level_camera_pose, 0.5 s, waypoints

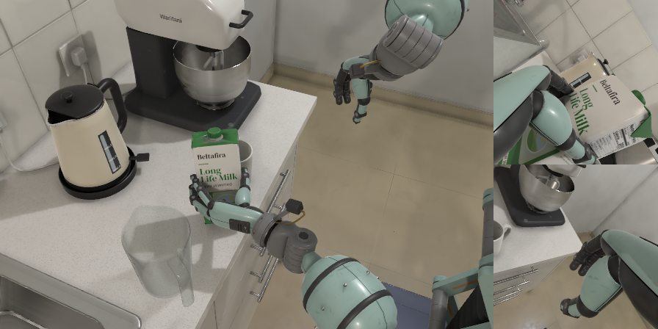R 202 514 659, 1 100 0, -26 0 97, 45, tips 15 17 124, 24 77 125, 6 77 125, -10 40 66. L -53 629 581, -23 0 97, 97 -3 23, 84, tips 13 3 125, 20 -98 126, 2 -95 127, -14 -96 123. Camera 761, 0 71 70, 100 0 0
R551628415501600500474500597045t500500500i500500500m500500500r500500500 L487657395477500597597497523084t500500500i500500500m500500500r500500500

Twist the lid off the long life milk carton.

Rt501501500 L487657395477500597597497523069t505460500i500520502m502516498r502508501
